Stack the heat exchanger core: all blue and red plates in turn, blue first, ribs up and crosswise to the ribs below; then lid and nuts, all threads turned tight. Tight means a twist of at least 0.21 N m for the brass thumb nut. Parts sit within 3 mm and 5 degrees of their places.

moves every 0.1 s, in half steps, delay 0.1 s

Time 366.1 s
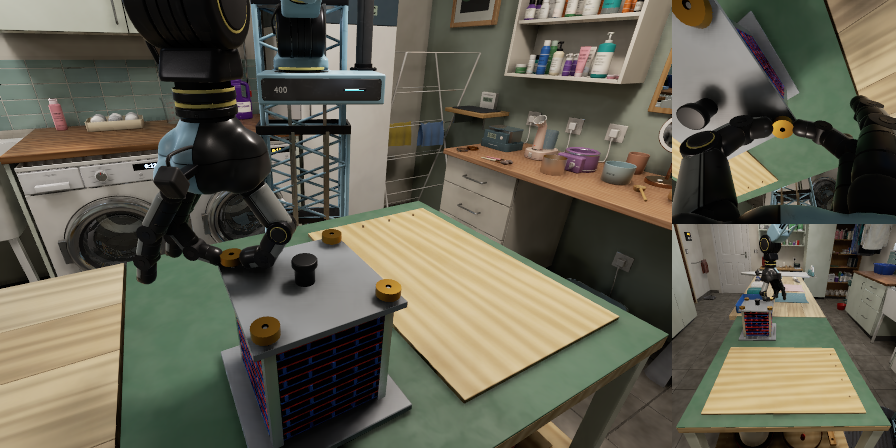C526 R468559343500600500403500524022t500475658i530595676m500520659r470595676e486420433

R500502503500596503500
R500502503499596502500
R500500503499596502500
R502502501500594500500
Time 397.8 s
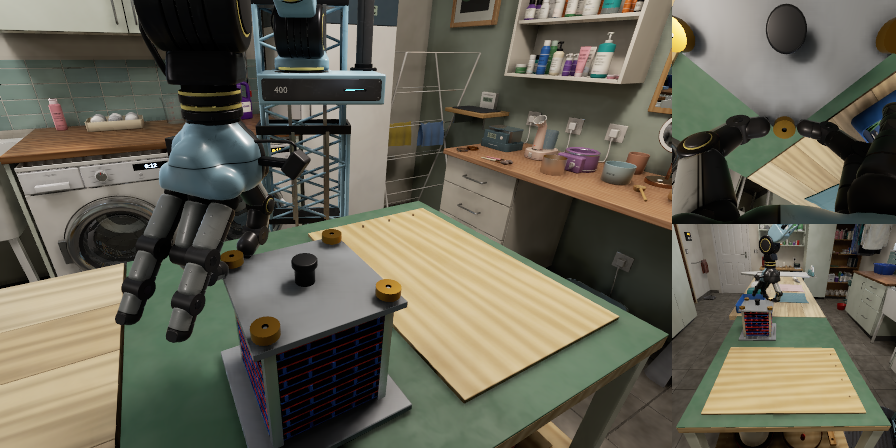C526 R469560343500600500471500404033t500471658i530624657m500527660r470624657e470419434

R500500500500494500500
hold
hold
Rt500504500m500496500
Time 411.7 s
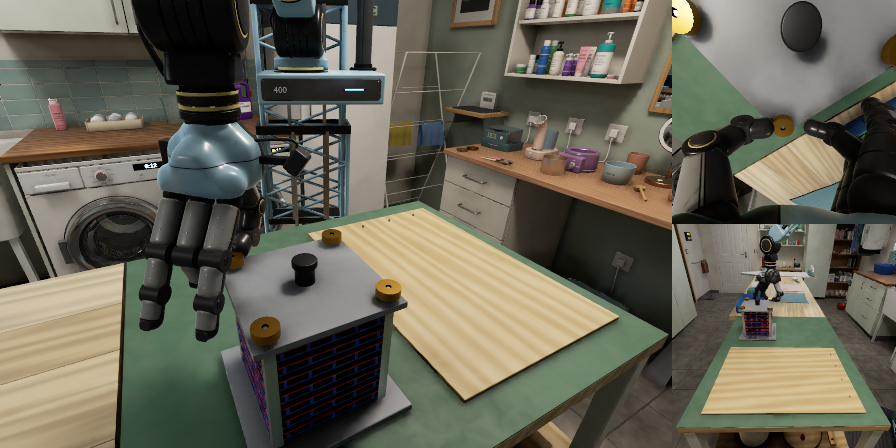C526 R468560343499600499476499403036t500476656i530605671m500535662r470606671e469419434

Ri500493503r500498501
Ri500496502m500468484r500497501
Ri500497501r500496502
Ri500498501
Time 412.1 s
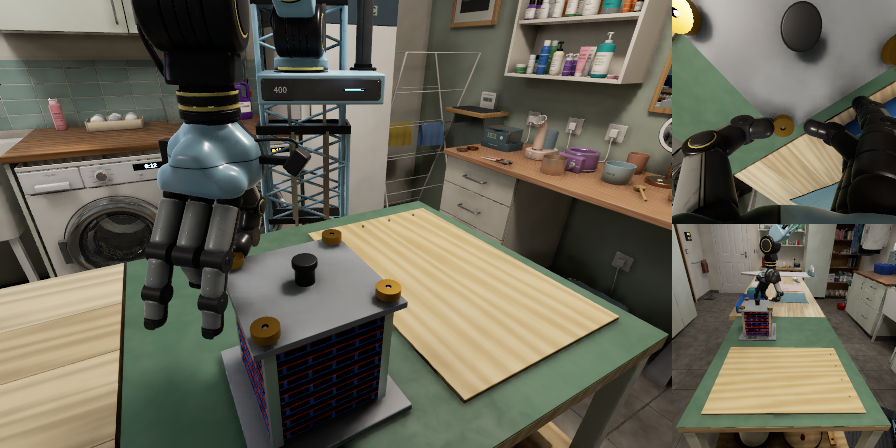C526 R468560343499600499476499403036t500476656i530597675m500535662r470601674e469419434

Rr500496502
Rr500497501
Ri500499500m500469484
Rr500498501
hold
hold
Rr500499500
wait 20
Rm500468483
hold
hold
hold
R512498501501516498500
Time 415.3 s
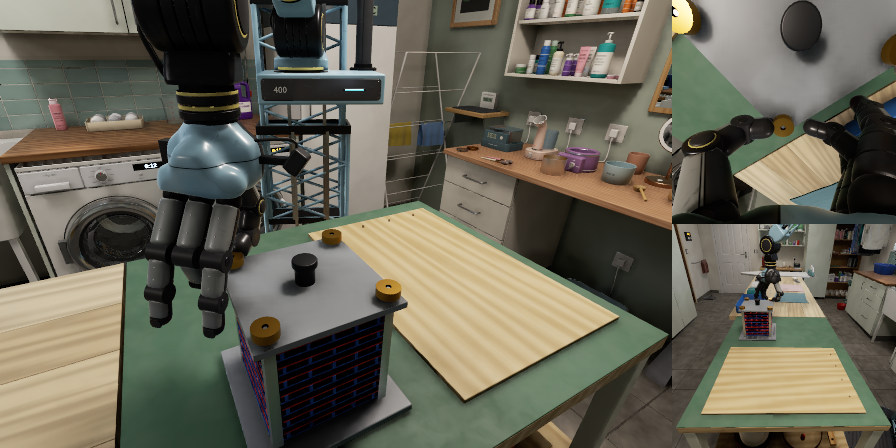C526 R468560343499600499476499403036t500476656i530594676m500535662r470594676e469419434

R512498501501546498500
R514498501503572500500t500512495m500471485
R513498500503588500500t500515494m500472484
R507498498500596500500t500515493m500479490
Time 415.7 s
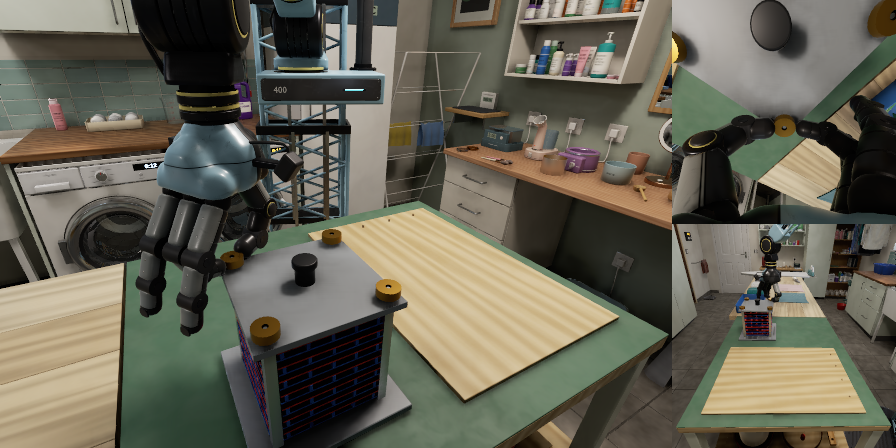C526 R469560344500600500447500415021t500478656i530594676m500522656r470594676e473419434

R506498499500598500500t500516493
R506498499500600500500t500516492m500478489e543504500
R506498499502600501500m500477488
R503498500502582501500
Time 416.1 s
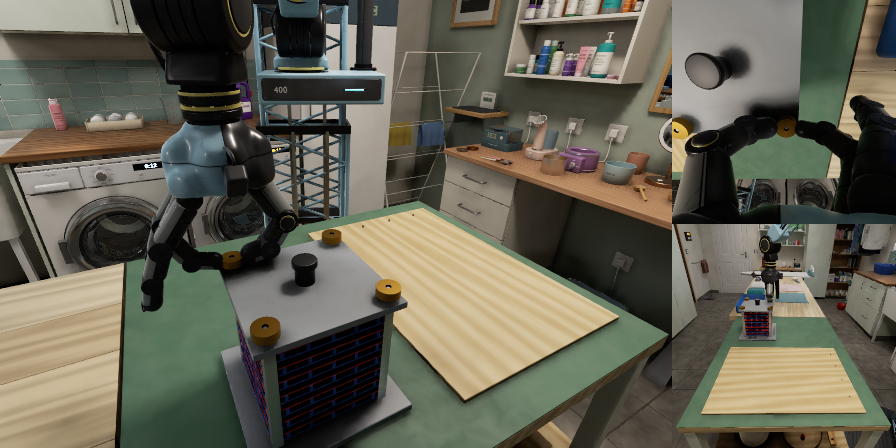C526 R469560344501600500404501471020t500480656i530594676m500524657r470594676e482419433

R503500500500558503500
R503500500499542502500
R502498501499536502500
R502498501500536500500
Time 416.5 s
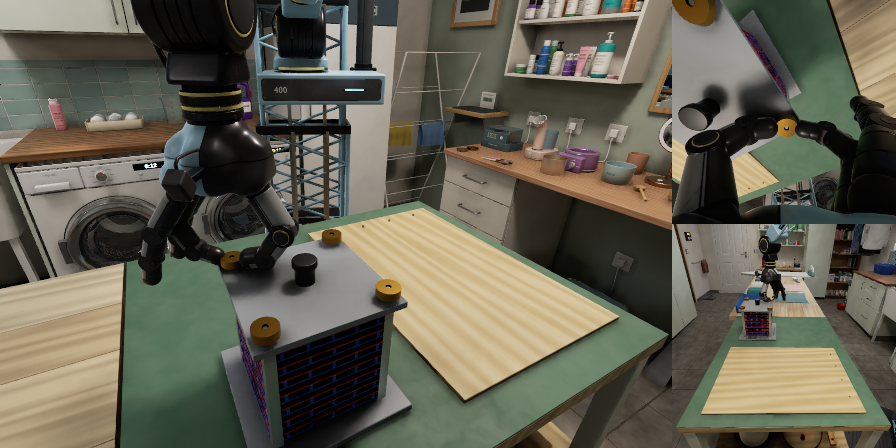C526 R470560343500600500402500518020t500480656i530594676m500524658r470594676e489421433

R503500502500536500500
R503500502500538500500
R502500504500538500500
R502500504500538500500
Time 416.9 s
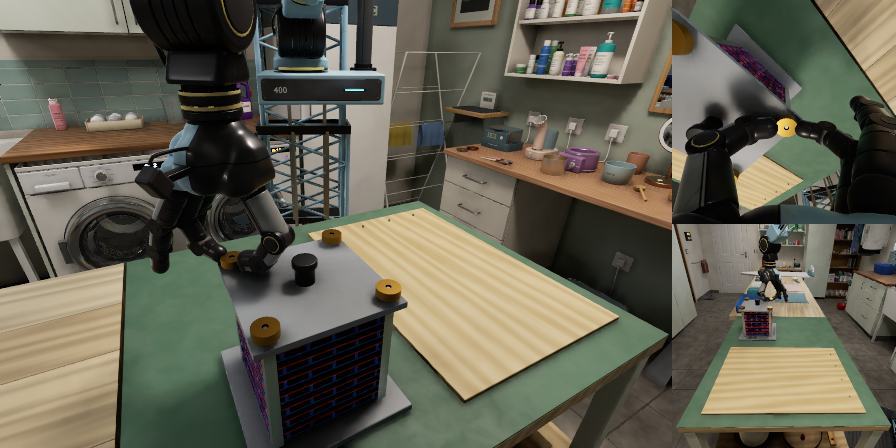C526 R470560343500600500410500543020t500480657i530594676m500524658r470594676e492422433

R502500504500536500500
R502500504499530502500
R502500504500522503500
R500498500500500500500
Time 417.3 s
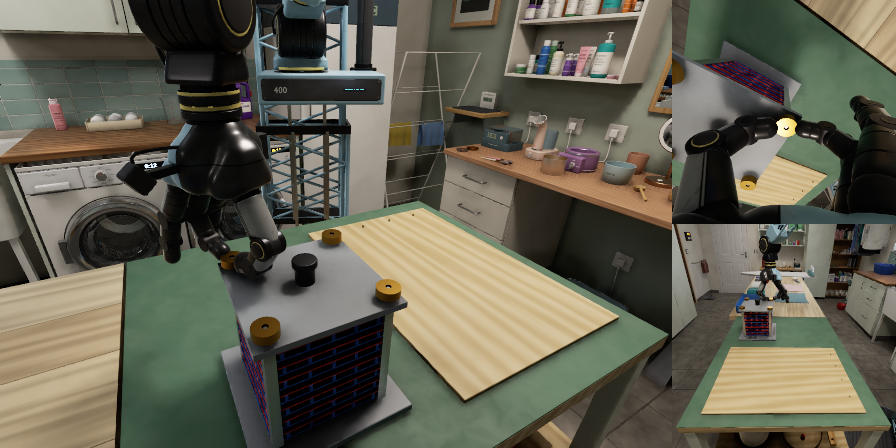C526 R469560343500600500422500563020t500480657i530594676m500524658r470594676e495422433

hold
hold
hold
hold
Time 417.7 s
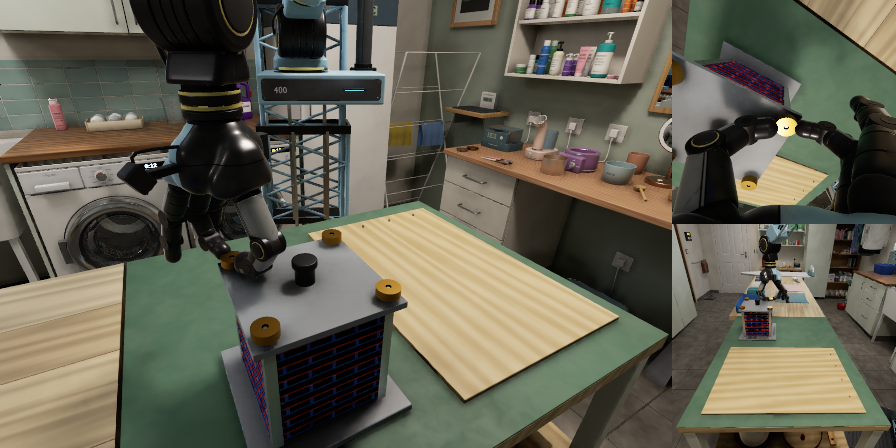C526 R470560343500600500422500562020t500480657i530594676m500524658r470594676e495423433

hold
R500500500500508500500
R500500500500514500500
R500498500500518500500
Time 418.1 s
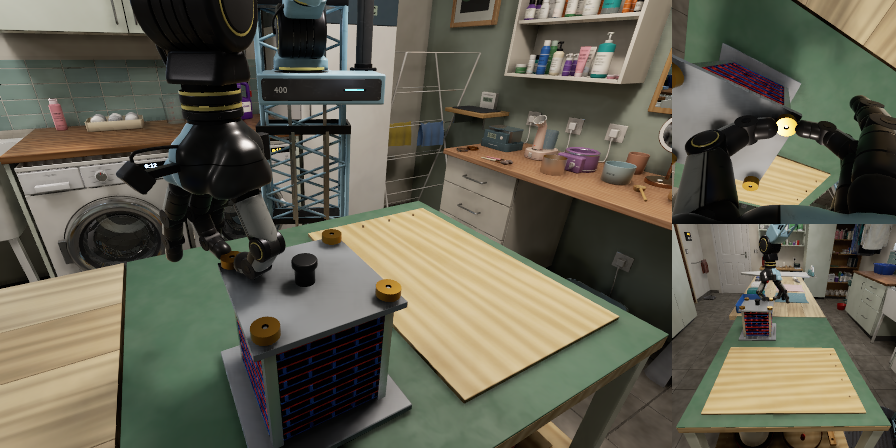C526 R470560343500600500423500564020t500480657i530594676m500524658r470594676e495423433

R500500500500516500500
R500500500500510500500
hold
hold
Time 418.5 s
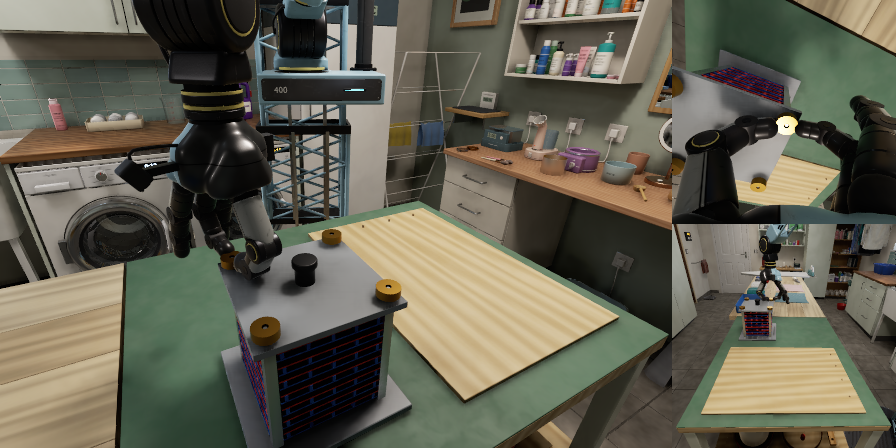C526 R470560344500600500430500571020t500480656i530594676m500523658r470594676e497423433

R496498499500498500500t500507496m500487494
R496498499500496500500t500499500m500499500
R496500499500492500500m500500501
R496500499500486500500m500501500
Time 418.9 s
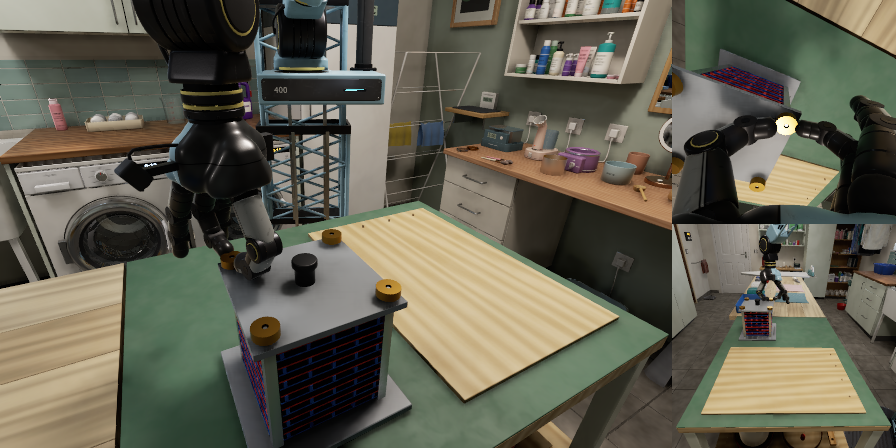C526 R470560344500600500429500570022t500479657i530594676m500524658r470594676e496423433

R494500498500476500500t500500499
R493500500500468500500t500499499
R493500500500464500500t500497500m500503500
R494500501500466500500t500497500m500503500
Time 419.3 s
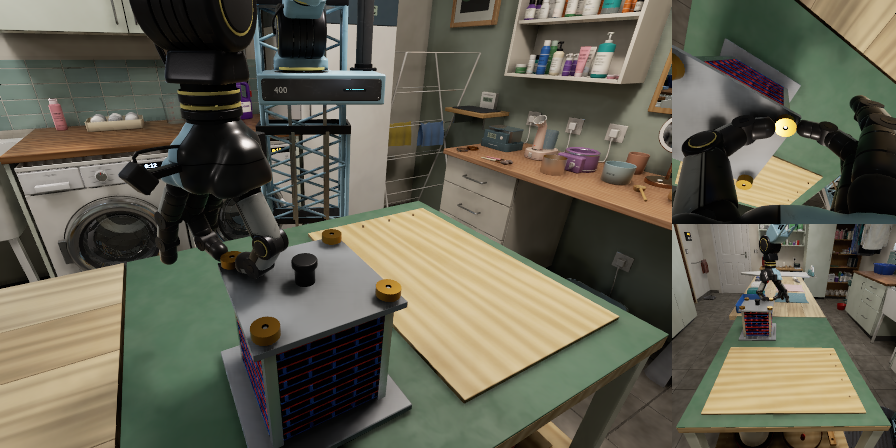C526 R469560343500600500416500555025t500477657i530594676m500526658r470594676e494422433

R494500501500480500500m500502500
R499500502500492500500t500498500m500499500
Rm500498500
hold
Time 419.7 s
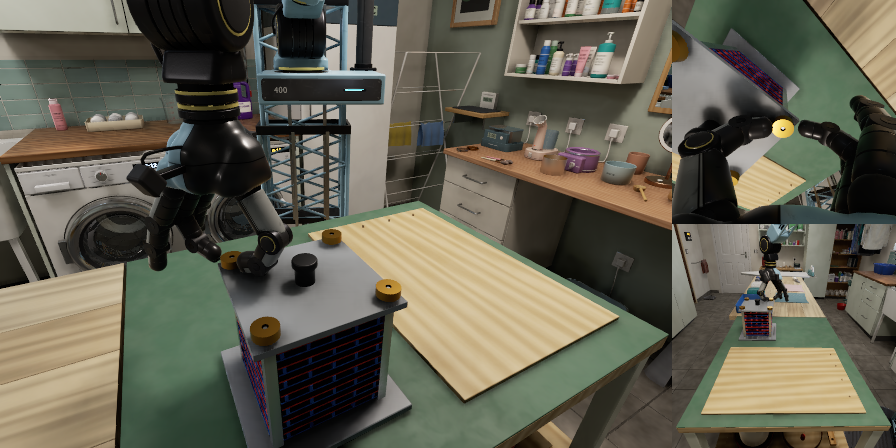C526 R468560343500600500410500543031t500474657i530594676m500528658r470594676e492421433

Rt500499501i500530481m500500502r500530481
Rm500498502
Rm500496501r500523484
Rm500495500
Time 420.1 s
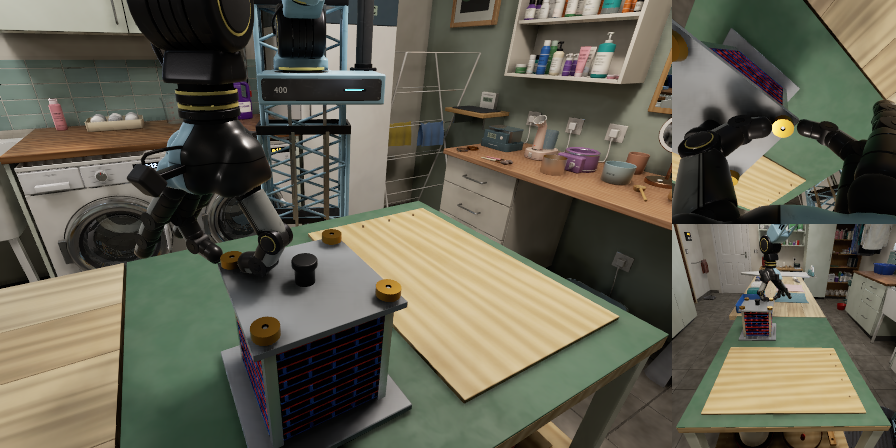C526 R468560343500600500410500543030t500473657i530620661m500526660r470621661e492421433

Rm500495500
Ri500501499m500495500
Rm500495500
Rt500504499i500498501m500494497r500499501
Rt500511495i500493506m500484491r500496503
Rt500517491i500492506m500476484r500493506
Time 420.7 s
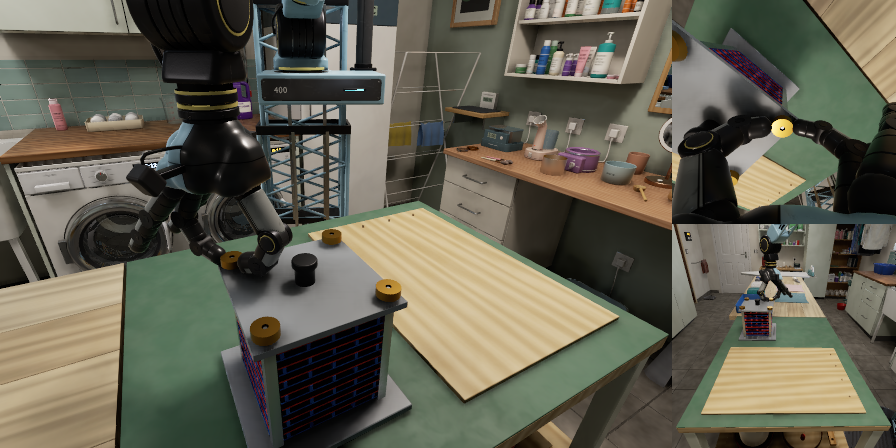C526 R468560344500600500410500544024t500473658i530624658m500520660r470624657e492421433

R500500500500502500500t500516491i500492506m500474483r500492506
R500498500500506500500t500517492i500492506m500473484r500492506
R500496500500510500500i500492505r500492506
R500498500500514500500i500492505r500492505
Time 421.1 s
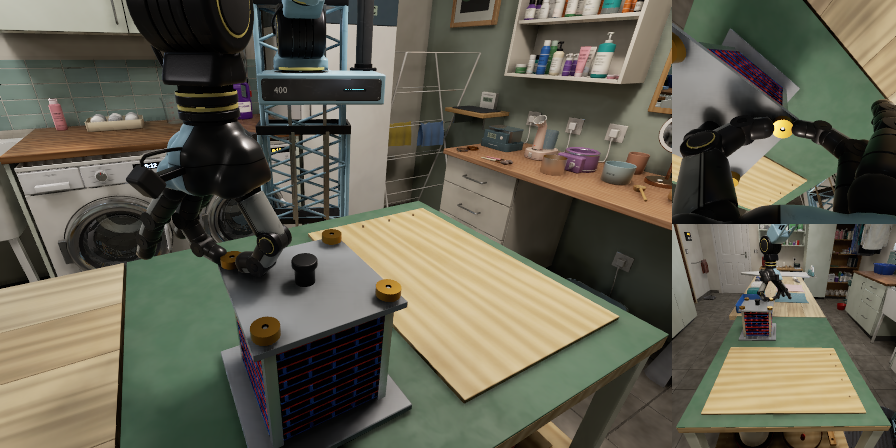C526 R468560343500600500411500545020t500476657i530614665m500519659r470615665e492422433

R500498500500516500500i500492505r500492505
R500498500500512500500i500492505r500492505
Ri500492504r500492505
Ri500492504r500492504
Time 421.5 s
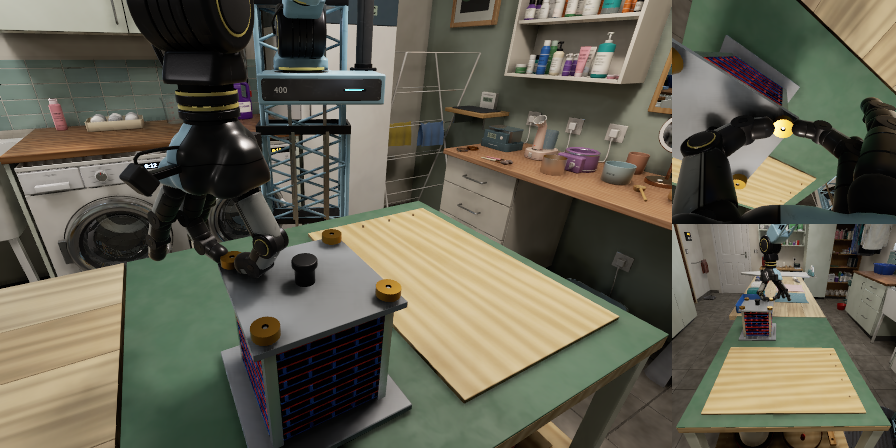C526 R468560343500600500415500553020t500476657i530604671m500519659r470606671e493422433

Ri500493504r500495502
Rt500513494i500497502m500478489r500499501
R500500500t500504498i500501499m500492497r500503499
Rt500499500i500504498m500499500r500503499
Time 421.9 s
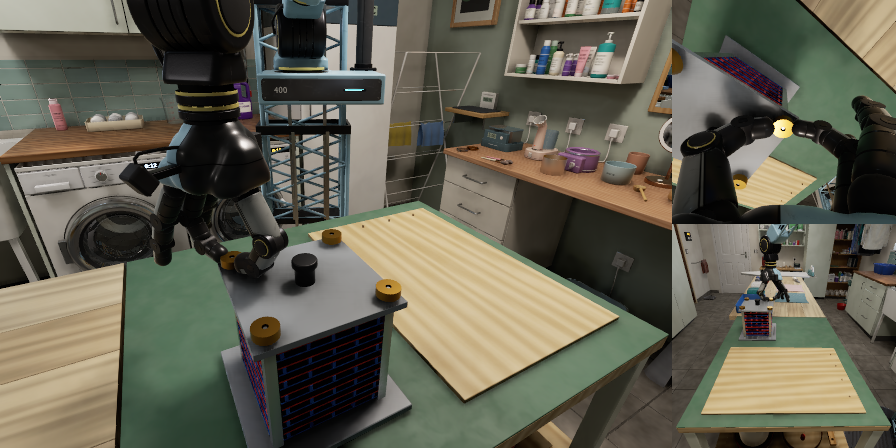C526 R468560343500600500415500553020t500476657i530597675m500519659r470598675e493422433

Ri500504498m500500499
R500500500t500499500
R500498500m500500499
R500490500t500497500m500502500
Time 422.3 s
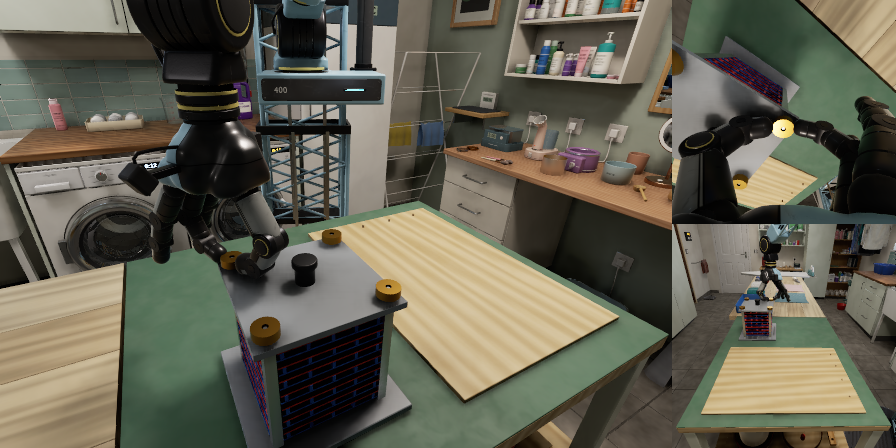C526 R468560343500600500416500554024t500474657i530600674m500522660r470602674e493422433

R500472500t500493500i500508495m500507500r500507495
R499450502t500492500i500516491m500509500r500513492
R499426504t500496500i500519488m500506500r500514490
R502410511i500514490r500513490
